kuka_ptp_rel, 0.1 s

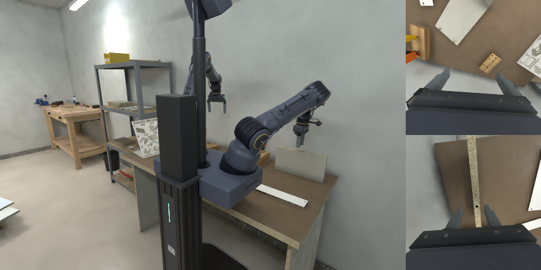R joints 18 56 33 67 -50 71 -67, 603 -233 196, 0 0 -100, -100 0 0, 50. L joints -37 31 -64 87 11 62 -11, 501 327 355, 13 4 -99, -23 97 1, 110. Torso joints 583. Base. Camera -659 -594 597, 71 65 -27, 67 -74 -1

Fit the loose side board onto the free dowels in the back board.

R: PTP_REL {A1 0.46, A2 0.45, A3 -0.41, A4 1.14, A5 -0.43, A6 -1.45, A7 0.25}
